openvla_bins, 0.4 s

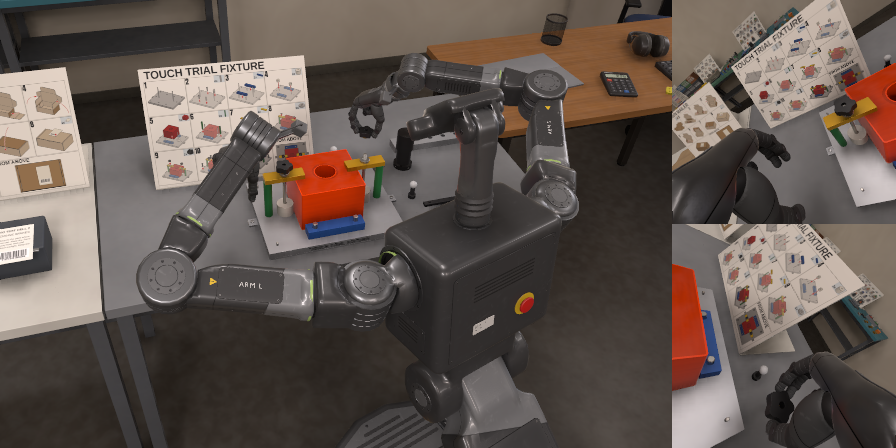R 78 -246 1724, -4 74 67, -86 -37 36, 33, tips 15 21 124, 24 69 126, 6 69 125, -10 42 56, -22 42 51. L -193 -79 1385, -3 74 67, 53 58 -62, 55, tips 15 -12 124, 24 -82 126, 6 -81 126, -10 -40 66, -21 -39 59. Base. Camera 1084, 4 -74 -67

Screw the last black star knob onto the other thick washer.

125 148 45 128 146 144 49 128 128 128 128 128 128 128 128 128 128 129 128 128 128 128 128 128 128 127 128 128 146 128 128 128 128 128 128 128 128 128 128 128 128 128 128 128 128 128 128
